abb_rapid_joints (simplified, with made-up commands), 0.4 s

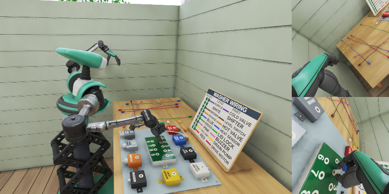R joints 112 130 -101 119 110 -57 -81, 333 -511 58, 35 -26 -90, 59 81 -1, 1, tips 15 36 123, 21 58 125, 7 45 63, -10 43 56, -22 42 51. L joints 18 109 29 93 125 -88 -14, 414 389 380, 0 0 -100, -85 52 0, 96, tips 15 12 123, 21 -106 124, 4 -106 125, -13 -107 122, -28 -104 102. Torso joints 207. Base. Camera -182 -1181 594, 50 81 -32, 85 -53 0
T_ROB_R: MoveAbsJ [111.5,129.8,-100.7,118.6,110.2,-57.4,-81.4], v10, fine, tool0;
T_ROB_R: g_MoveTo 0.8;
T_ROB_R: Set_thumb [14.8,35.9,123.4];
T_ROB_R: Set_index [21.0,58.3,125.4];
T_ROB_R: Set_middle [6.9,45.2,62.5];
T_ROB_R: Set_ring [-10.0,43.1,55.9];
T_ROB_R: Set_little [-21.9,42.1,51.3];
T_ROB_L: MoveAbsJ [17.8,108.6,28.9,92.8,124.9,-88.4,-14.3], v10, fine, tool0;
T_ROB_L: g_MoveTo 96.0;
T_ROB_L: Set_thumb [15.0,12.0,123.1];
T_ROB_L: Set_index [21.1,-105.7,124.2];
T_ROB_L: Set_middle [4.0,-106.2,125.3];
T_ROB_L: Set_ring [-12.5,-106.9,121.5];
T_ROB_L: Set_little [-28.1,-104.4,102.2];
Set_torso [206.7];
Set_base [0.0,0.0,0.0];

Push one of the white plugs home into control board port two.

T_ROB_R: MoveAbsJ [111.5,129.5,-101.2,118.2,110.1,-57.2,-81.5], v10, fine, tool0;
T_ROB_R: g_MoveTo 0.0;
T_ROB_R: Set_thumb [16.9,54.9,116.4];
T_ROB_R: Set_index [19.3,38.4,117.3];
T_ROB_R: Set_middle [6.7,45.2,63.3];
T_ROB_R: Set_ring [-10.0,43.2,55.4];
T_ROB_R: Set_little [-21.6,42.1,51.4];
T_ROB_L: MoveAbsJ [17.5,109.0,28.9,92.7,125.1,-88.2,-14.4], v10, fine, tool0;
Set_base [0.2,0.0,0.0];
